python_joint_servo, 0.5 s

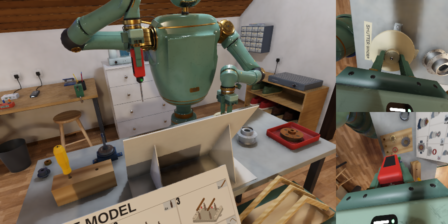R joints 111 81 -73 135 -120 143 -87, 283 -331 377, 1 0 -100, 100 0 1, 42. L joints 39 27 -65 121 94 -136 35, 315 90 62, 0 0 -100, 100 -1 0, 39. Torso joints 382. Base. Camera 1035 -496 516, -85 31 -43, 38 92 -6
right.servo_j([1.943, 1.412, -1.276, 2.356, -2.098, 2.495, -1.522])
right.gripper.move(0.042)
left.servo_j([0.681, 0.467, -1.141, 2.105, 1.648, -2.365, 0.619])
left.gripper.move(0.039)
torso.move(0.382)
base.move(0.000, 0.000, 0.000)

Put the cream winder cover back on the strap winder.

right.servo_j([1.945, 1.411, -1.275, 2.355, -2.099, 2.498, -1.523])
right.gripper.move(0.032)
left.servo_j([0.668, 0.458, -1.133, 2.084, 1.616, -2.348, 0.587])
left.gripper.move(0.000)
